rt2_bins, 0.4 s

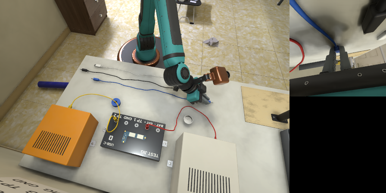R 622 441 16, -1 77 -64, -100 -2 -1, 11. Camera 998 235 607, -48 -13 -87, -25 97 -1

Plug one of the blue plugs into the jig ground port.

0 129 121 161 120 129 133 255
